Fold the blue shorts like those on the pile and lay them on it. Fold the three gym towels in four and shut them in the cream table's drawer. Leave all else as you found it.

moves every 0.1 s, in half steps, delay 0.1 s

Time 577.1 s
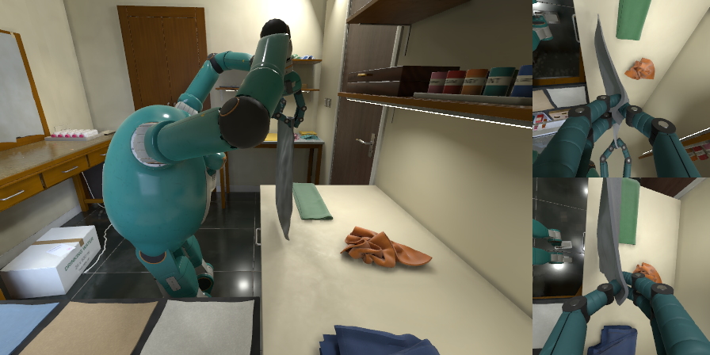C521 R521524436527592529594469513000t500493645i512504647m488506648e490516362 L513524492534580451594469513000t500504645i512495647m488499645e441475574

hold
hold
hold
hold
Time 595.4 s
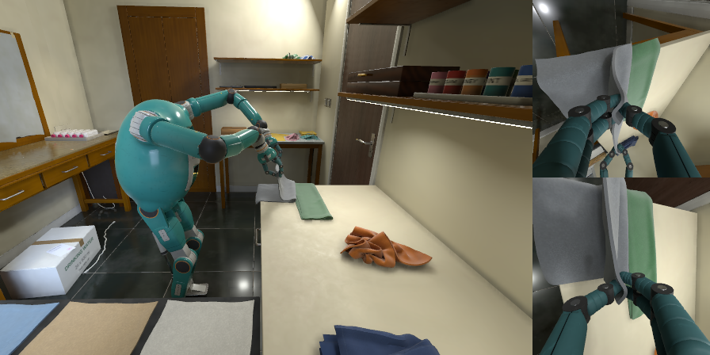C521 R517600526551585515586449495000t500493645i512504647m488506648e456551449 L521600582542576450586449495000t500504645i512495647m488499645e448516653

R462536497500502498500 L462536505
R462536497 L462534505500500498500
R462536497498500498500 L462534505e524446424
R466536497498500498500 L468532507502498496500e519474448
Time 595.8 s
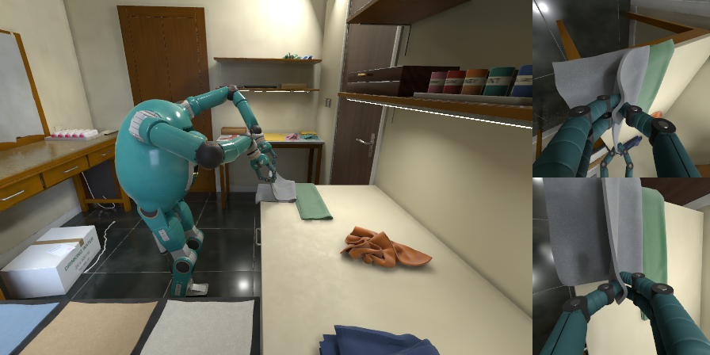C521 R509607526553584515585447494000t500493645i512504647m488506648e454556447 L513607582543575449585448495000t500504645i512495647m488499645e450509646

R470536499500500498500 L474534509e512504480
R472534501500500498500 L476534510502498496500e508516496
R474532499498500496500 L476534508e506520502
R472538497 L474538507502500498500e508524502
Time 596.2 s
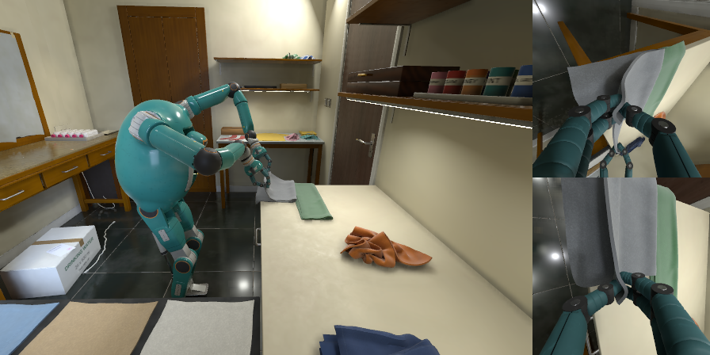C521 R503614527555582515584446495000t500493645i512504647m488506648e452561446 L507614583545574450584446495000t500504645i512495647m488499645e453507639

R474536495500502498500 L474534505500500498500e508524504
R480532496500502498500 L480530506500500498500e506522502
R484526498 L486526506e506518500
R488520498498500498500 L488520506502498496500e504516500
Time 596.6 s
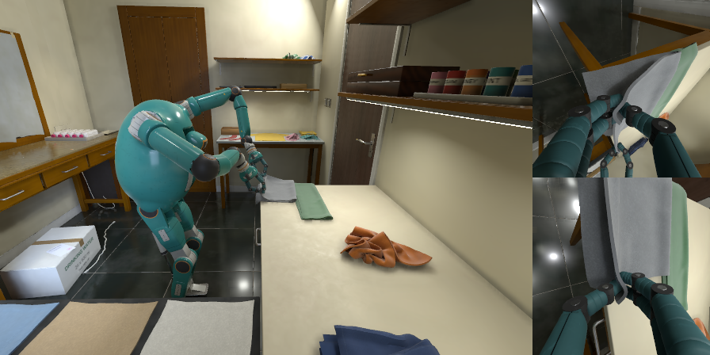C521 R498622527556582514583444494000t500493645i512504647m488506648e450566445 L501622583546573449583445495000t500504645i512495647m488499645e455512640

R486526496 L486524504
R486522496 L488522504
R486522498500500498500 L488520506e502520508
L494512506e500514510
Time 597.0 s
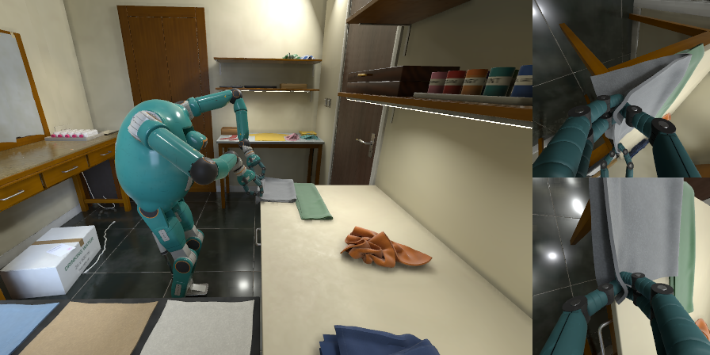C521 R495626527557581514582443495000t500493645i512504647m488506648e448569446 L499626583547573450582443495000t500504645i512495647m488499645e456516639

R496506496 Le500506504
L502500504500500498500
hold
hold
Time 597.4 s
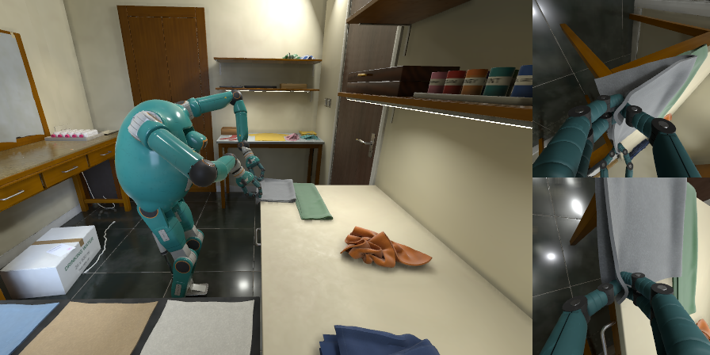C521 R494628527558580515582442495000t500493645i512504647m488506648e448571445 L498628583547572449582443495000t500504645i512495647m488499645e456518641

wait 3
R500498496t500524485i500479488m500477487 L500500504t500475484i500522488m500516491
R500496496t500510493i500493494m500491493 L500498504t500491492i500508494m500503496
R502496496t500491499i500511499m500509498 Lt500511499i500490499m500486501e496500510
R500496496t500483501i500518500m500516499 L500498504t500519500i500482499m500480501
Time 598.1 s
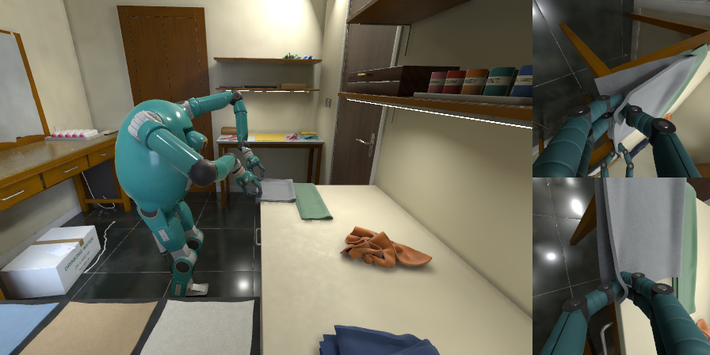C521 R494627527558580515582442495000t500493645i512505647m488507647e448570445 L498628583547572449582443495000t500504645i512495647m488498645e456518641

R500496496t500482501i500519500m500518500 L500498504t500522501i500481500m500478502
Rt500488502i500513501m500512501 Lt500515501i500487501
R500500500t500496500i500505500m500505500 Lt500505501i500495501m500495501
Li500500501
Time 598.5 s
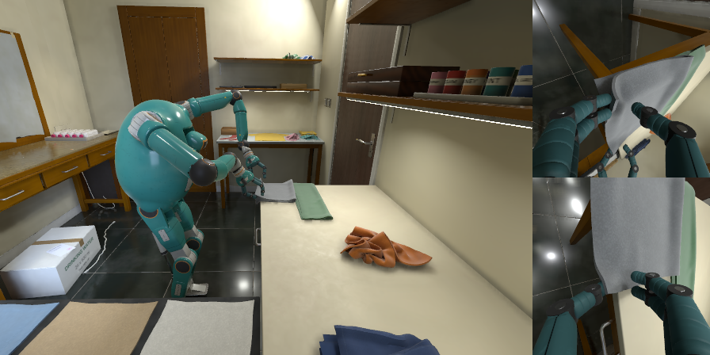C521 R494627527558580514582442495030t500476645i512523646m488523646e448570445 L498627584548572450582443495030t500525645i512477646m488477646e455518643

Rt500501500i500499500 Li500501500m500501500
Rm500499500 Lt500499500
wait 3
R486498496 L488500508e490504520
R470496491 L476498514e481506534
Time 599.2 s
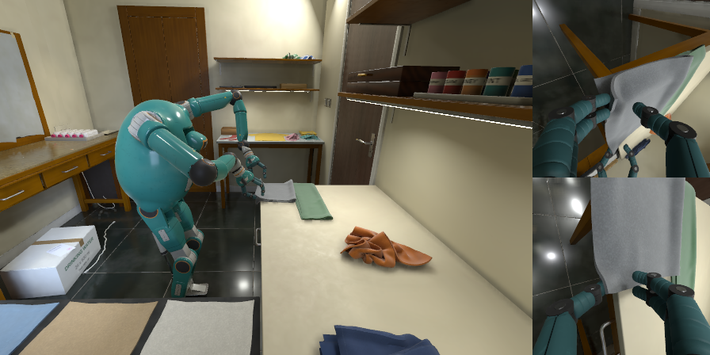C521 R494627527558581514582442495030t500476645i512523646m488523646e448570445 L498627584548572450582443495031t500525646i512477647m488477646e455518642

R464496489 L470498517e479506538
R464498491 L470498515e479506536
R470494487 L472494515e475504537
R474488483 L474488517e471500537
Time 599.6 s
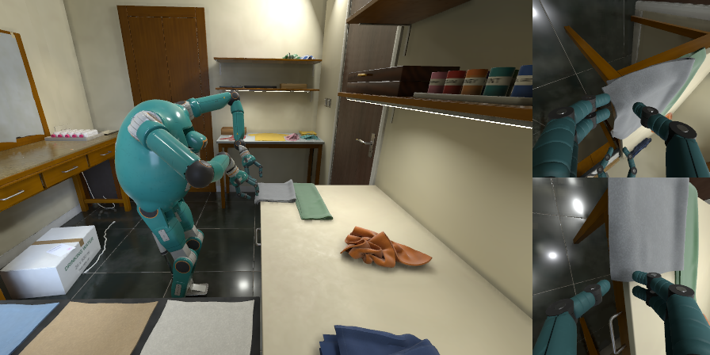C521 R487626525558581514582443495030t500476645i512523646m488523646e446570442 L492627587548572450582443495031t500525646i512477647m488477646e451519650

R474488481 L472490519e471500537
R474488481 L472490517e471500537
R474486483 L474488517e467500537
R476486486 L476488517e467500533
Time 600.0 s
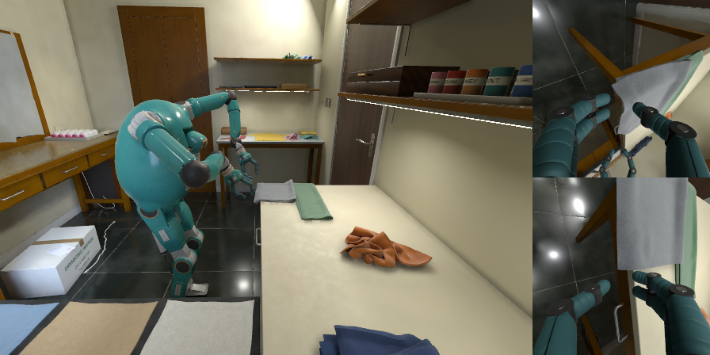C521 R481623521558580514582442495030t500476645i512523646m488523646e443569438 L485624592548572450582442495031t500525646i512477647m488477646e445519658

R484492492 L484494510e480500520
Le496502506
L502500500
hold
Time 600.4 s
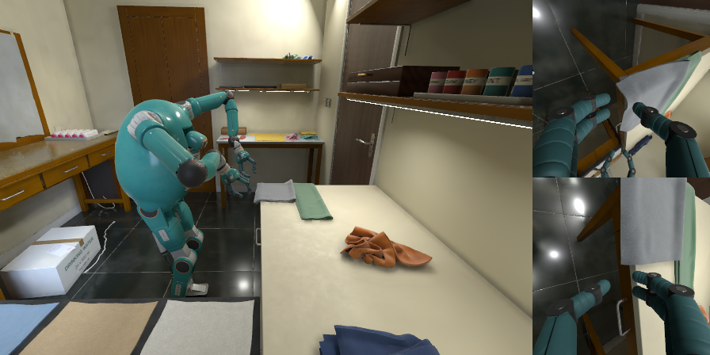C521 R478622519558580514582442495030t500476645i512523646m488523646e441568436 L483623593548572450582442495031t500525646i512477647m488477646e441519663

hold
hold
L500500500
Rt500495500i500505500m500505500
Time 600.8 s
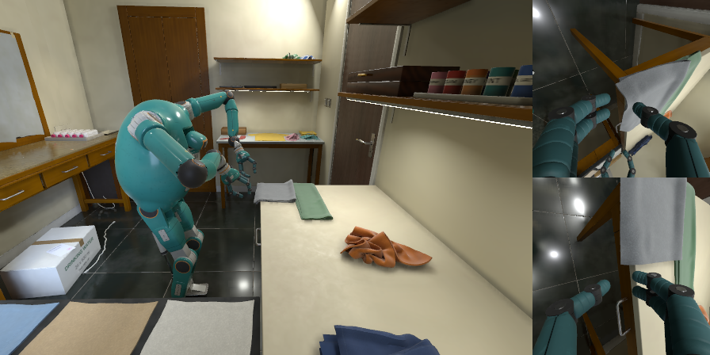C521 R478622519558580514582442495030t500476645i512523646m488523646e442568436 L483623594548572450582442495031t500525646i512477647m488477646e441519663

R502500498502502500500 L502496500e496500504
R502498496504506502500 L502492502502498500500e494498506
R504494494506508502500 L502490504
R506492494508508502500 L504484502502498500500
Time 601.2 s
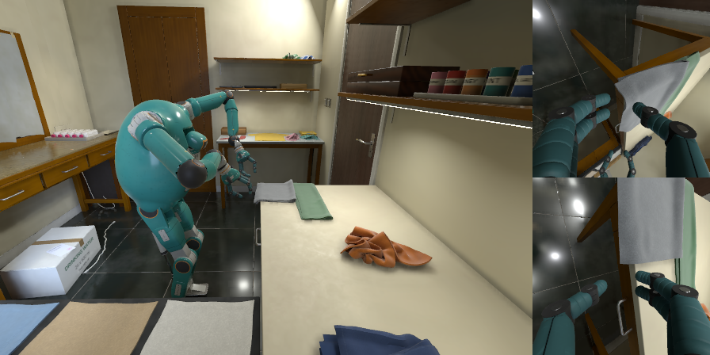C521 R478622519557581514582443492038t500472645i512527646m488527646e441568436 L483622594548572450582443495031t500525646i512477647m488477646e440519663

R506490492510512502500 L506480502502496498500
R508490488514516502500 L508476504502496498500e490482502
R510488488516518502500 L508474506504496498500e484482508
R510486488518518502500 L510468506504496498500e484478504
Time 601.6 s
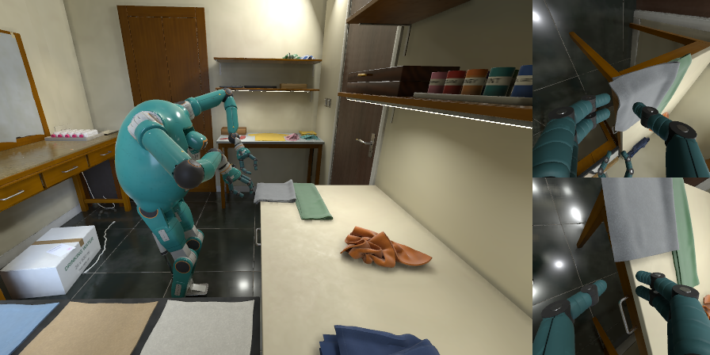C521 R480620517557580515582445481039t500471645i512528646m488528646e439567433 L484618595550573453581442496031t500525646i512477647m488477646e439515663

R510486486520520504500 L512468508504496498500e486474502
R512484482522524504500 L512464508504494498500e486470500
R512484482522526504500 L512462508506494498500e486468498
R514482482524526502500 L514458508506494498500e484466498
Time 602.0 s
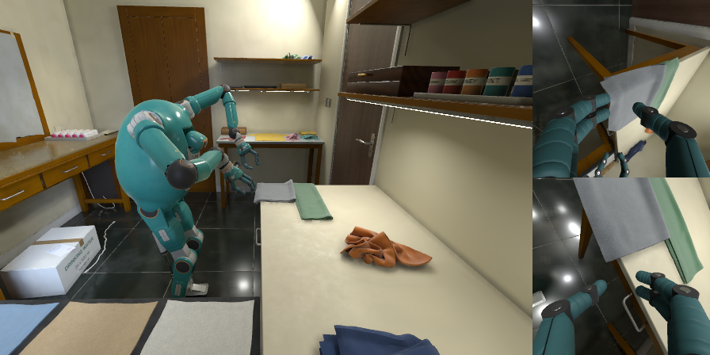C521 R483616513558579519577453457039t500471645i512528646m488528646e435566429 L487610597553573457580441497031t500525646i512477647m488477646e436510664

R514482482526526505500 L514456510506494498500e482464496
R514480482526528505500 L514456510506494498500e482464496
R516478480526528505500 L514454508506494496500e482464494
R514484480526528505500 L512460508506494498500e484464492
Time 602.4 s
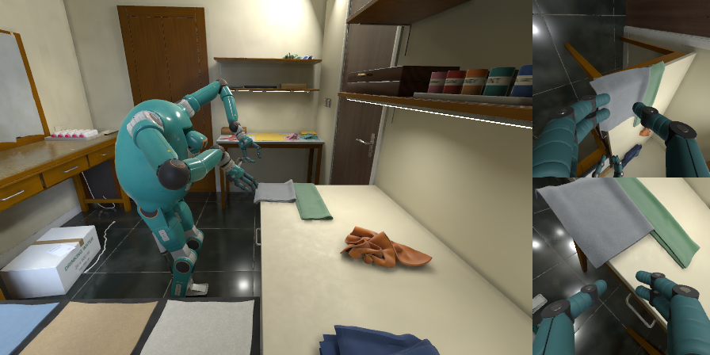C521 R485612510560577521569464437039t500471645i512528646m488528646e430565425 L490601599556574462579439498031t500525646i512477647m488477646e431502663

R516480482526528503500 L516454508504494498500e480466494
R514482482524528504500 L514458508504494498500e480472498
R514482482524526504500 L514460508506494498500e480478502
R514482482524524504500 L514460508506494498500e480480502
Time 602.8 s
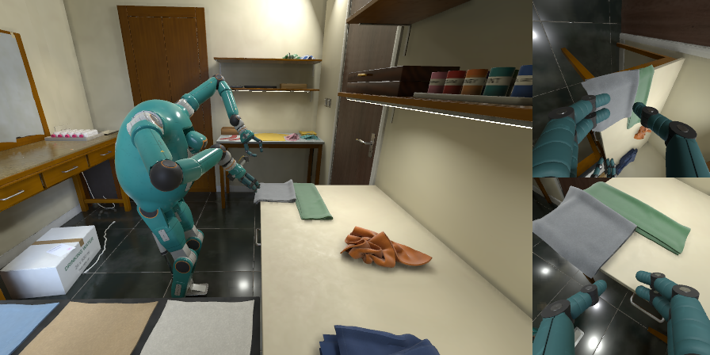C521 R489607505562575524553483417040t500471645i512528646m488528646e426564422 L493591601559574468578438499031t500524646i512477647m488477646e427495662

R514482482522524504500 L512460508506494498500e482480498
R512486486520522504500 L510466508504494498500e484484500
R510486486518520502500 L512468506504494498500e486486502
R510488488516518502500 L510472506504496498500e490488498
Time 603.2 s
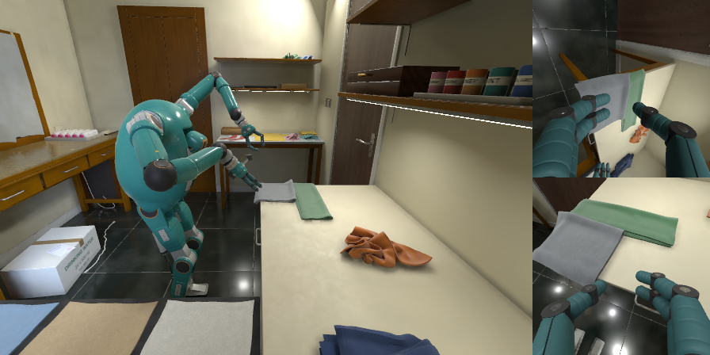C521 R492604502564573525538499408040t500471645i512528646m488528646e423564420 L495583603561575473577437501031t500524646i512477647m488477646e423491662

R508488490514516502500 L508474504504498498500e490488498
R506490492512514502500 L506480504502496498500e492492500
R504494492510510502500 L506484504502496498500e494496502
R506496494508508500500 L504488504e494502502
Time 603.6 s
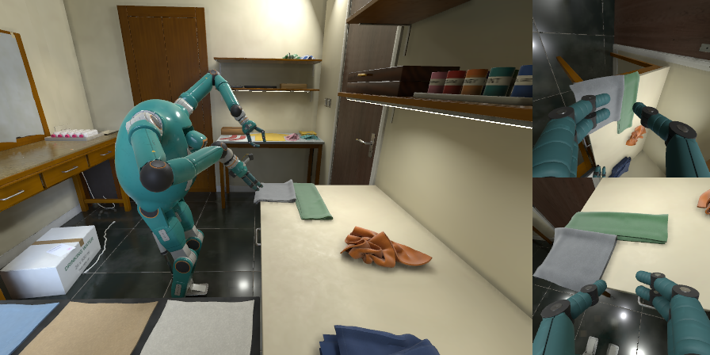C521 R493601500565571525527509404040t500471645i512528646m488528646e420564419 L497577604563574477576436501031t500524646i512477647m488477646e421489662

R504498496504506500500 L504492502e494504508
Le500504502
R502496500
hold
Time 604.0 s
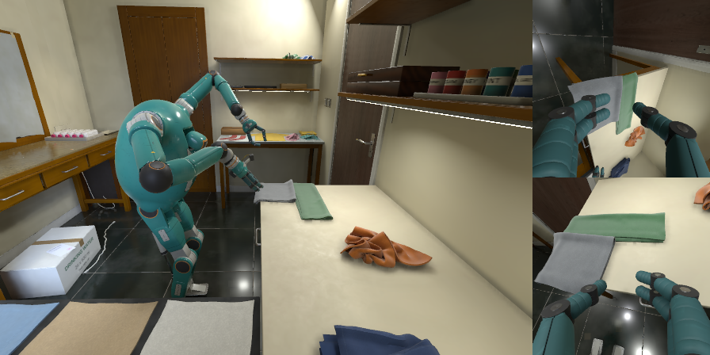C521 R494601499566571525524512404040t500471645i512528646m488528646e420564418 L498576604563574478576435501031t500524646i512477647m488477646e420490663

hold
L500500500
B500501497
B498504490
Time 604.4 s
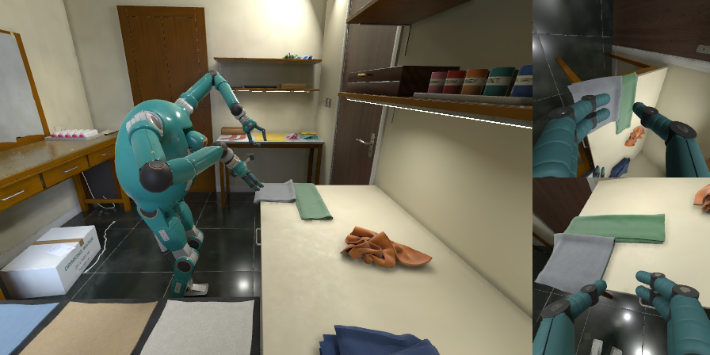C521 R494601499566571525524512404040t500471645i512528646m488528646e420564418 L498576604563574477576435501031t500524646i512477647m488477646e420489663

B496508479
B495513468
B494518457
B492523448
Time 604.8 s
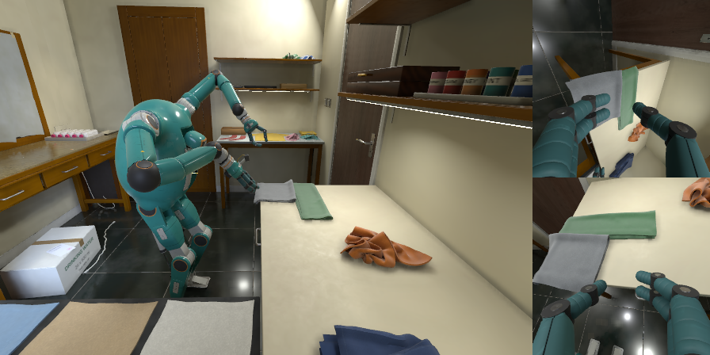C521 R490601495568571521518512402040t500471645i512528646m488528646e411564419 L499576600562574474576435497031t500524646i512477647m488477646e425489663

B491526440
B490528433
B490530428
B489532425
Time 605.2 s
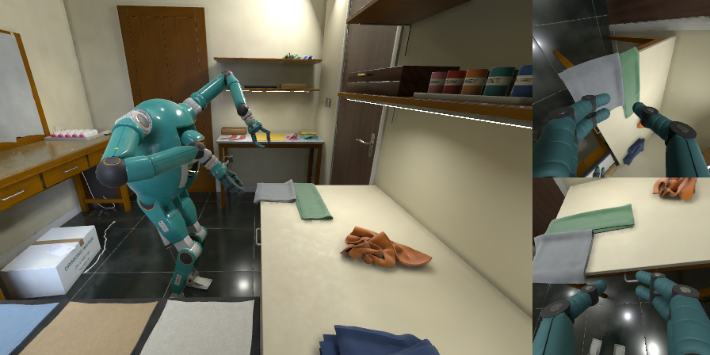C521 R473601487570571507498512401040t500471645i512528646m488528646e384564427 L503576587555574462574435481031t500524646i512477647m488477646e442489664

B489533422
B489533422
B490532423
B490531426
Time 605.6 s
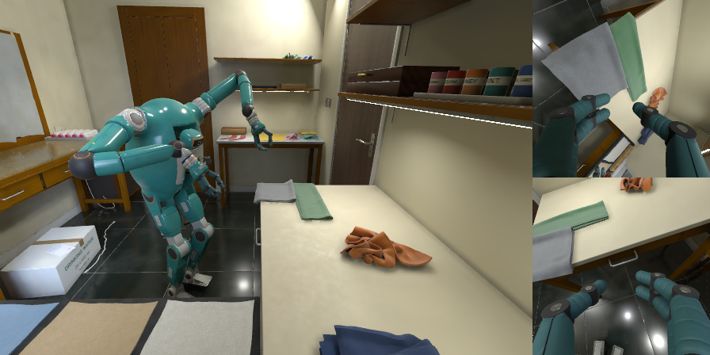C521 R454601481570571492478512403040t500471645i512528646m488528646e352564443 L505576574546574451568435466031t500524646i512477647m488477646e463489661

B490529431
R500500500 B491527437
B492523445
B493519454
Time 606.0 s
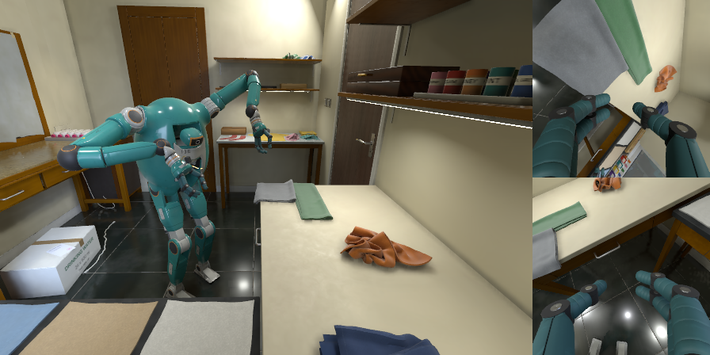C521 R435601480567571478458512410040t500471645i512528646m488528646e326564464 L504576559535574443560435453031t500524646i512477647m488477646e481489653

B494515464
B496511474
B498506485
hold
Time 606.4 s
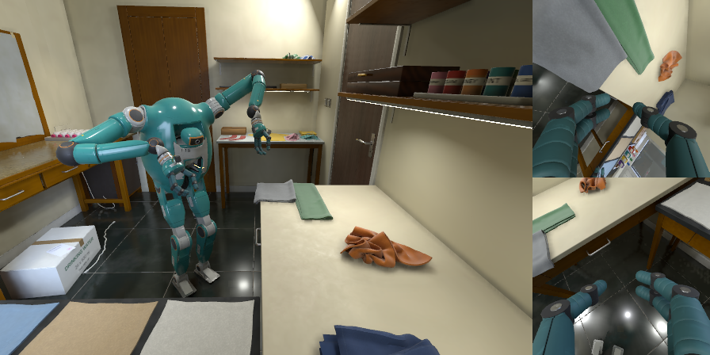C521 R424601481564571470447512416040t500471645i512528646m488528646e314564478 L502576551528574439554435446031t500524646i512477647m488477646e490489648

hold
hold
hold
hold
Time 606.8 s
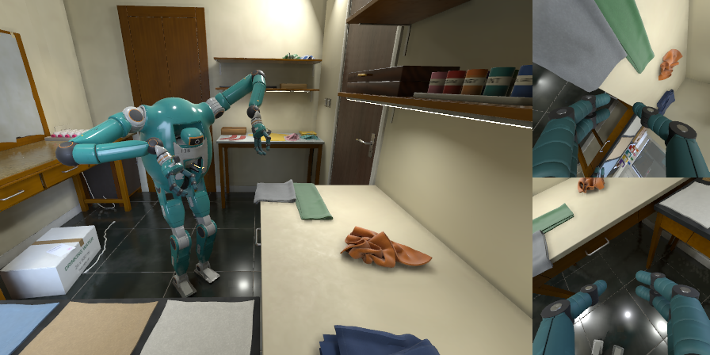C521 R423601481564571469447512416040t500471645i512528646m488528646e314564479 L502576551527574439553435445031t500524646i512477647m488477646e491489647

hold
hold
hold
R500512500501500501500e501514499 L500512500501500501500e507512499
R499532501503500503500e503536497 L501532499503500503500e523536500
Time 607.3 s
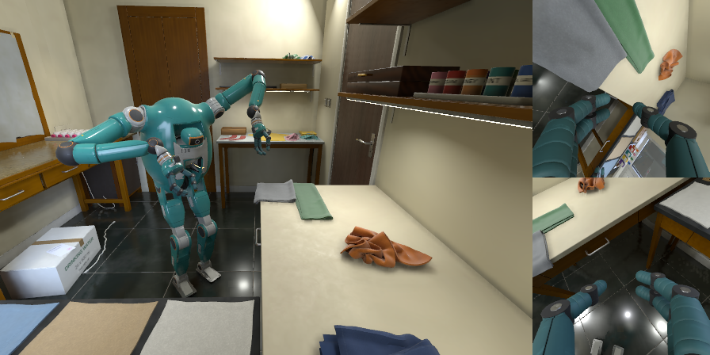C521 R423601481564571469447512416040t500471645i512528646m488528646e314564479 L502576551527574439553435446031t500524646i512477647m488477646e491489647

R499550501503500503500e504554493 L501550499503500503500e535566507
R500552500e504562490 L500552497501500501500e538584515
R499554501500500500500e503568492 L499554499e537598520
R500546500e504564493 L497546500e531598525
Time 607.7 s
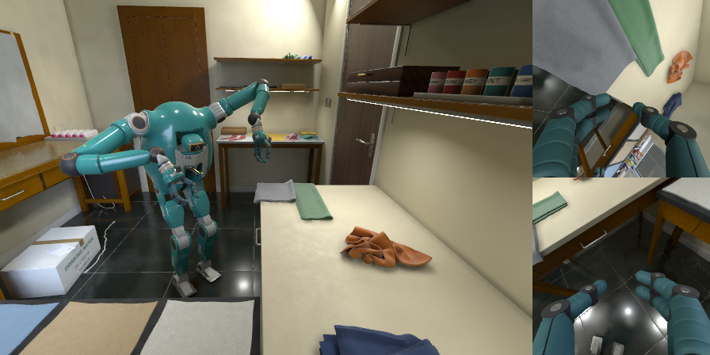C521 R423613481562573471446513417040t500471645i512528646m488528646e314575478 L502588550526576441555438444031t500524646i512477647m488477646e498502648

R501536499e506554491 L497536500e523590525
R503532500e506560494 L499532499e517582523
R500544503500500500500e504576504 L500536500499500499500e516584518
R497558503503500503500e501572504 L500534500e513580518
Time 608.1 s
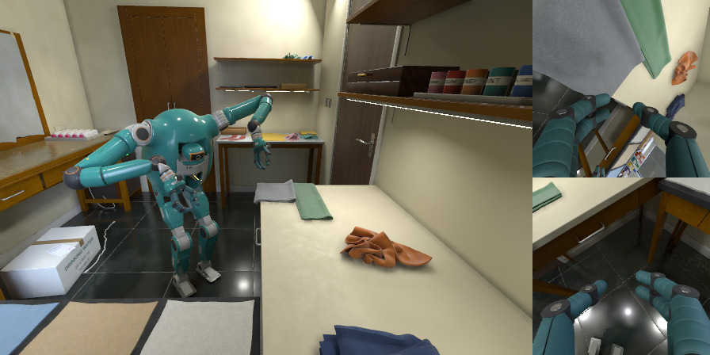C521 R423621481563572471447513416040t500471645i512528646m488528646e315588476 L502596551526576440555438444031t500524646i512477647m488477646e503522652

R494568506504500504500e501562501 L500532500499500499500e510574516
R493576507506500506500e501558501 L500534500499500499500e504556507
R494570506506500506500e501554499 L500534500e497528500
R496548504504500504500e504542493 L500520497499500499500e492516503
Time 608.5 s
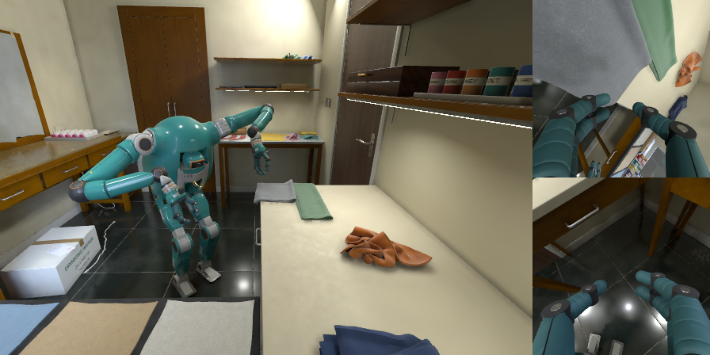C521 R422637482560576474446514417040t500471645i512528646m488528646e315603477 L502605551527575440554437445031t500524646i512477647m488477646e505538655

R497522503 L500504500497500497500e492504503
L500496500e496496501
Le500492500
hold
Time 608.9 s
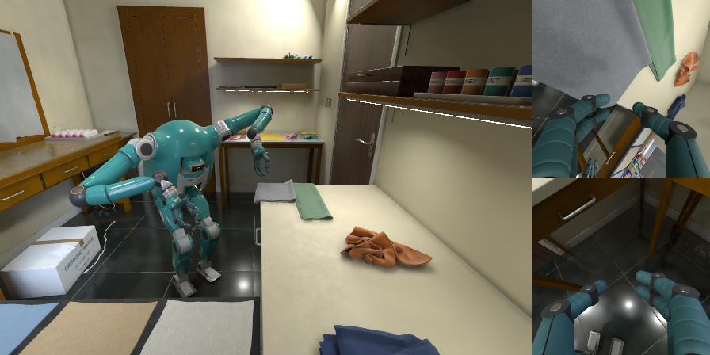C521 R421641483559577475446514417040t500471645i512528646m488528646e316608476 L502605551528574439553435446031t500524646i512477647m488477646e504539655

L500502500
R500502500
hold
R504502499501500499500
R507502499506502497500
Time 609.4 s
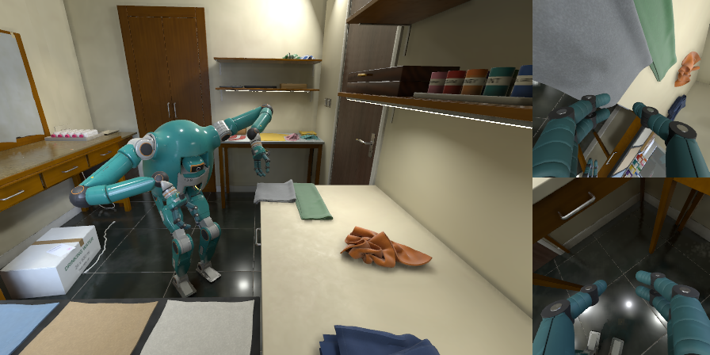C521 R421642483559577475446514417040t500471645i512528646m488528646e316608476 L502606551528574439553435446031t500524646i512477647m488477646e504539655

R510504499507502496500
R514506497507502493500
R518504496510504490500
R524504496514504489500
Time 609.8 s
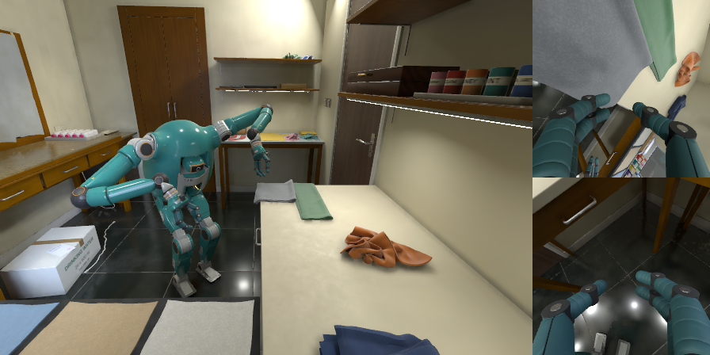C521 R424642482562575478445521419040t500471645i512528646m488528646e316610477 L502606551528574439553435446031t500524646i512477647m488477646e504539655

R527508496515504487500
R528510494515504487500
R531508494517504486500
R535508496520506483500
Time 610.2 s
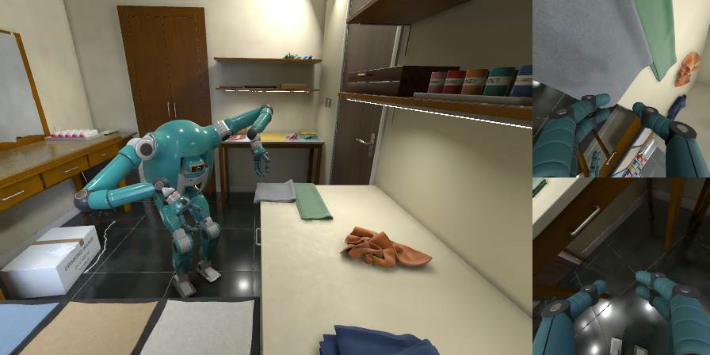C521 R429644481567572484445533423040t500471645i512528646m488528646e317614479 L502606551528574439553435446031t500524646i512477647m488477646e504539655

R537510494521506482500
R540512491523506480500
R541512493524506482500
R544510493525508480500
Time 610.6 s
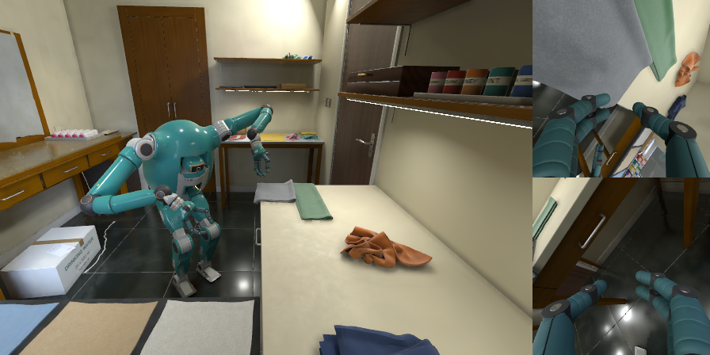C521 R439646480577563493449555434040t500471645i512528646m488528646e319620482 L502606551528574439553435446031t500524646i512477647m488477646e504539655

R544510493524508479500
R544512493524508479500
R545514494525506477500
R545512494525506477500
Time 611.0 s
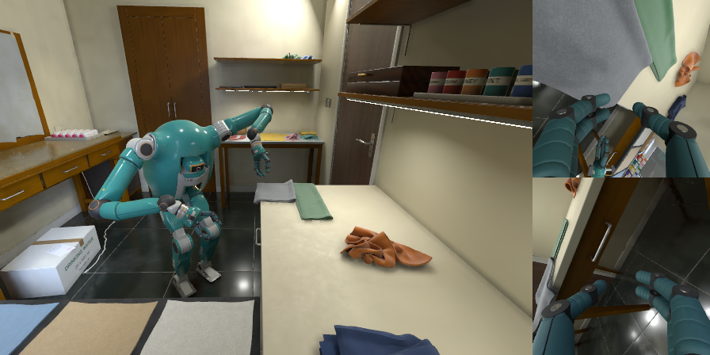C521 R449648478586551499456574449040t500471645i512528646m488528646e324627486 L502606551528574439553435446031t500524646i512477647m488477646e504539655

R544512493524508479500
R544512493525508480500
R542512494525506480500
R542512494523506480500
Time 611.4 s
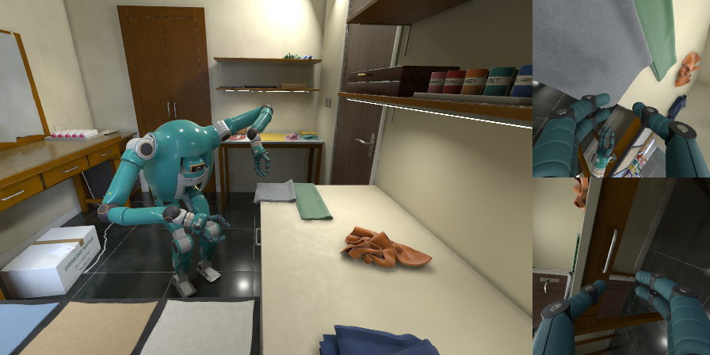C521 R459650477593536503467588466040t500471645i512528646m488528646e330633489 L502606551528574439553435446031t500524646i512477647m488477646e504539655

R540512494521506482500
R537510494520506483500
R534510494518506484500
R531508494517506486500
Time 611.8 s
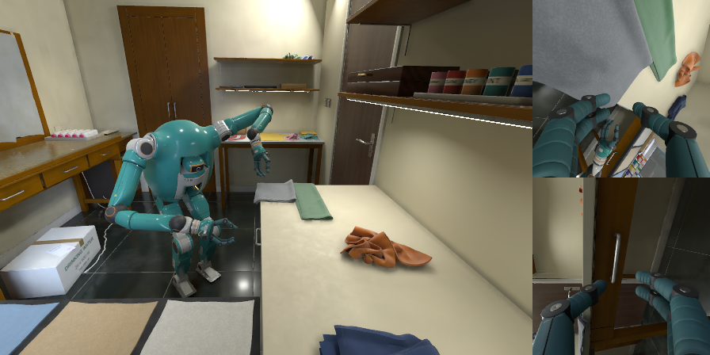C521 R468652476597522504479596482040t500471645i512528646m488528646e337636490 L502606551528574439553435446031t500524646i512477647m488477646e504539655

R528510497515506487500
R524508496514504489500
R523508497513504490500
R520504497511504491500
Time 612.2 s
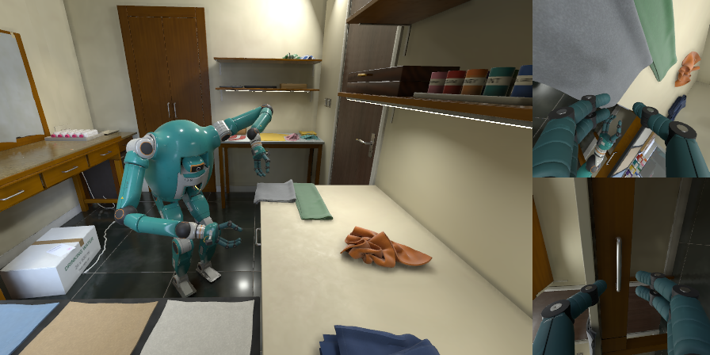C521 R474653475599512502488599494040t500471645i512528646m488528646e343640495 L502606551528574439553435446031t500524646i512477647m488477646e504539655

R514504497508502494500
R508504497504502496500
R506502500503500497500
R503502500501500499500
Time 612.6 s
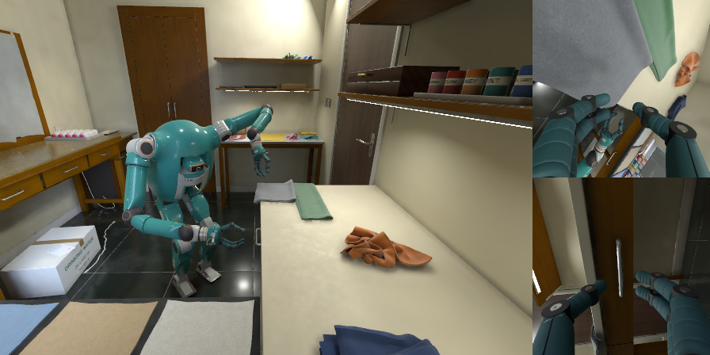C521 R477654474600508501492600499040t500471645i512528646m488528646e348644501 L502606551528574439553435446031t500524646i512477647m488477646e504539655

hold
hold
R506500500
R516500501
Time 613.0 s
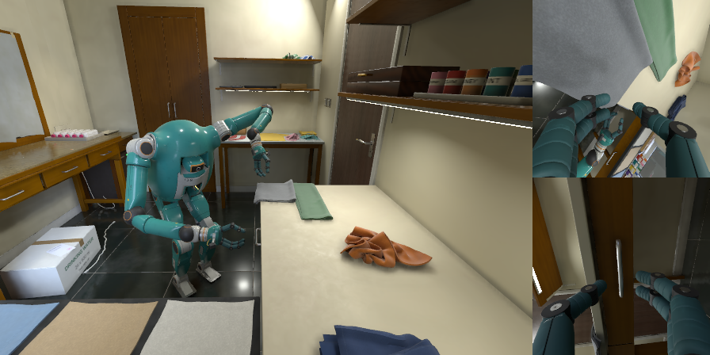C521 R477654474600507502493600500040t500471645i512528646m488528646e349645501 L502606551528574439553435446031t500524646i512477647m488477646e504539655

R528500500
R540500500
R547500501
R550502501
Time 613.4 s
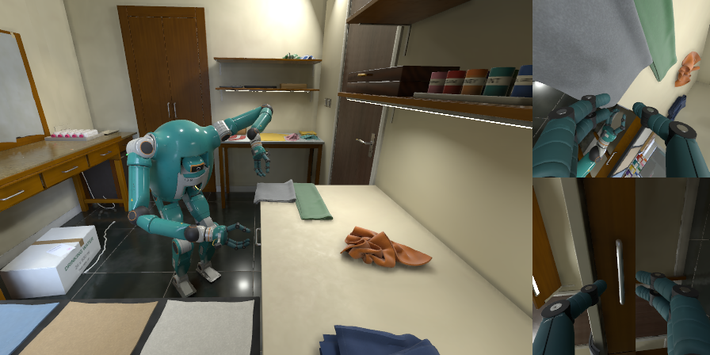C521 R482654474600507502493600500040t500471645i512528646m488528646e354645501 L502606551528574439553435446031t500524646i512477647m488477646e504539655

R547502501
R542500500
R531500500
R520502500
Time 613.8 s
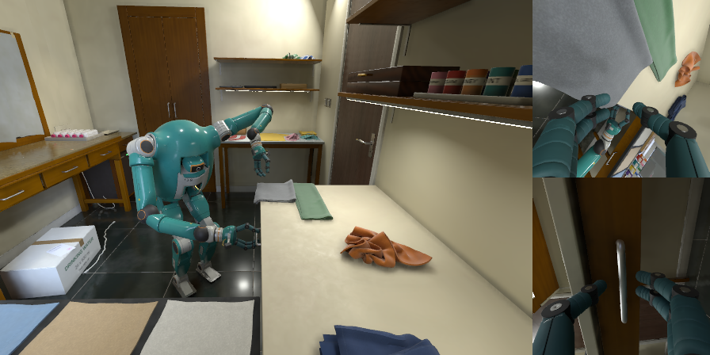C521 R494654475600507502493600500040t500471645i512528646m488528646e365643502 L502606551528574439553435446031t500524646i512477647m488477646e504539655

hold
hold
R500500500
hold
Rt500504500i500496500m500496500
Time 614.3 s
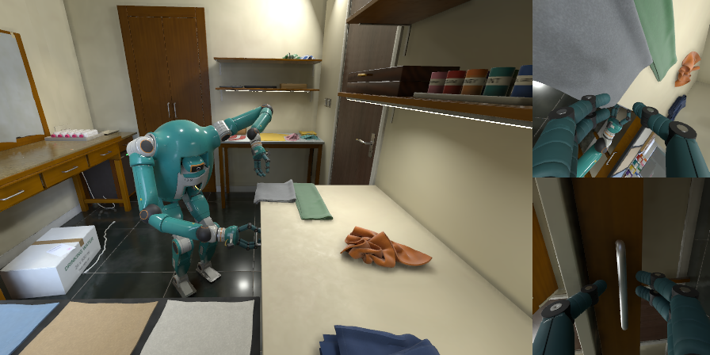C521 R495655475600507502493600500040t500471645i512528646m488528646e368643502 L502606551528574439553435446031t500524646i512477647m488477646e504539655

Rt500505500i500495500
Rm500496500
Rt500505500i500495500m500496500
Rt500505500i500495500m500496500
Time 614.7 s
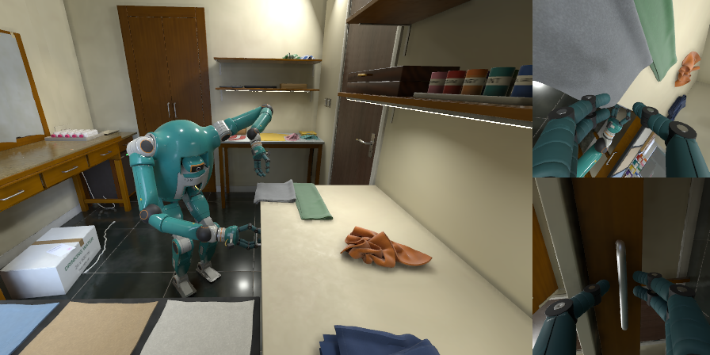C521 R495655475600507502493600500031t500476645i512524646m488524646e368643502 L502606551528574439553435446031t500524646i512477647m488477646e504539655

Rt500505500i500495500m500496500
Rt500505500i500495500m500496500
Rt500505500i500495500m500496500
Rt500505500i500495500m500496500
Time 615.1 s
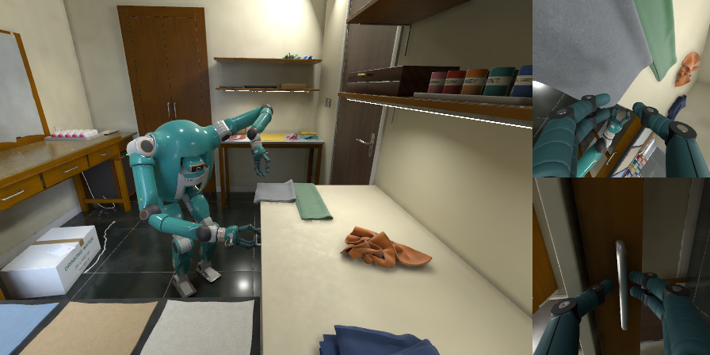C521 R495655475600507502493600500020t500482645i512518646m488519646e368643502 L502606551528574439553435446031t500524646i512477647m488477646e504539655

Rt500505500i500495500m500496500
Rt500505500i500495500m500496500
Rt500505500i500495500m500496500
Rt500505500i500495500m500496500
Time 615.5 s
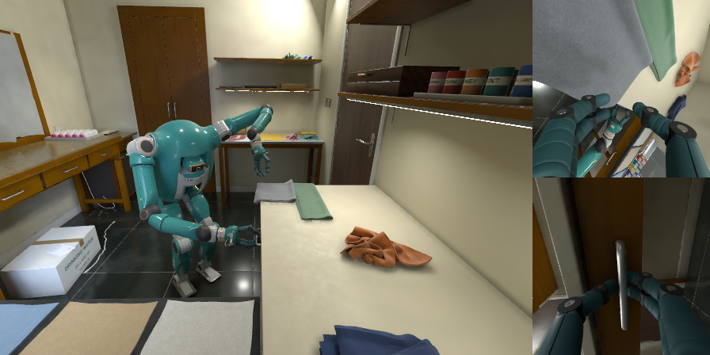C521 R495655475600507502493600500008t500488645i512512647m488515646e368643502 L502606551528574439553435446031t500524646i512477647m488477646e504539655

Rt500505500i500495500m500496500
Rt500505500i500495500m500496500
Ri500495500m500496500
Rm500496500
